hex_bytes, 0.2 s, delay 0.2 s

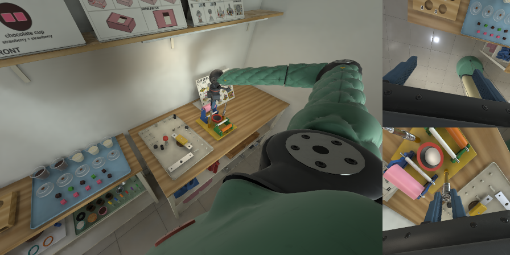R 151 587 753, 0 100 0, 13 0 -99, 18. L -848 236 -18, 0 100 0, 79 0 61, 110. Base. Head -38 47. Camera 830, 0 73 68, 100 0 0

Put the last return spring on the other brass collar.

800800800800800800FFF800800800800800800000800800800800800
